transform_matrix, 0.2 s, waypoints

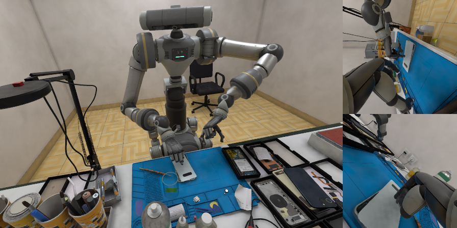R 583 -106 31, 36 10 -93, 90 25 37, 0, tips 17 37 68, 15 40 105, 5 36 63, -8 34 56, -19 33 50. L 567 47 100, 65 -1 -76, 2 100 0, 45, tips 12 0 101, 13 -79 102, 5 -37 62, -8 -34 55, -18 -33 50. Camera 1055 -221 555, -86 15 -49, 21 98 -6
right matrix: -0.267 0.895 0.357 0.583 0.964 0.249 0.096 -0.106 -0.003 0.370 -0.929 0.031; gripper: 0.000; thumb: 0.017 0.037 0.068; index: 0.015 0.040 0.105; middle: 0.005 0.036 0.063; ring: -0.008 0.034 0.056; little: -0.019 0.033 0.050
left matrix: -0.759 0.017 0.650 0.567 0.013 1.000 -0.011 0.047 -0.650 0.000 -0.760 0.100; gripper: 0.045; thumb: 0.012 0.000 0.101; index: 0.013 -0.079 0.102; middle: 0.005 -0.037 0.062; ring: -0.008 -0.034 0.055; little: -0.018 -0.033 0.050

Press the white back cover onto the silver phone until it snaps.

right matrix: -0.267 0.895 0.356 0.584 0.964 0.249 0.096 -0.107 -0.002 0.369 -0.929 0.029; thumb: 0.017 0.038 0.068; ring: -0.008 0.034 0.055; little: -0.019 0.032 0.050
left matrix: -0.772 0.017 0.635 0.585 0.014 1.000 -0.009 0.037 -0.635 0.002 -0.772 0.088; gripper: 0.054; thumb: 0.014 0.007 0.104; index: 0.013 -0.086 0.105; ring: -0.009 -0.034 0.054
